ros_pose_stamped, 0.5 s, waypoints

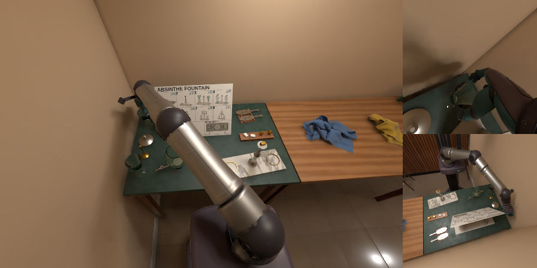R 717 428 141, 0 0 -100, 86 51 0, 86, tips 15 -3 124, 24 97 125, 7 97 125, -10 40 65, -21 39 59. Base. Camera 18 150 795, 61 -5 -79, -8 -100 0
pose: {position: {x: 0.7174, y: 0.4284, z: 0.1411}, orientation: {x: -0.497, y: -0.868, z: -0.001, w: 0.000}}
gripper: {position: 0.0855}
thumb: {thumb_x: 0.0147, thumb_y: -0.0033, thumb_z: 0.1240}
index: {index_x: 0.0239, index_y: 0.0969, index_z: 0.1254}
middle: {middle_x: 0.0068, middle_y: 0.0974, middle_z: 0.1252}
ring: {ring_x: -0.0095, ring_y: 0.0402, ring_z: 0.0654}
little: {little_x: -0.0210, little_y: 0.0387, little_z: 0.0592}
base: {forward: 0.0000, left: 0.0000, turn_left: 0.000}

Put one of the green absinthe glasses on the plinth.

pose: {position: {x: 0.7165, y: 0.4283, z: 0.1131}, orientation: {x: -0.496, y: -0.868, z: 0.002, w: 0.001}}
gripper: {position: 0.0857}
index: {index_x: 0.0237, index_y: 0.0971, index_z: 0.1251}
middle: {middle_x: 0.0068, middle_y: 0.0976, middle_z: 0.1252}
ring: {ring_x: -0.0096, ring_y: 0.0402, ring_z: 0.0656}
little: {little_x: -0.0212, little_y: 0.0388, little_z: 0.0588}
base: {forward: 0.0002, left: 0.0001, turn_left: 0.000}
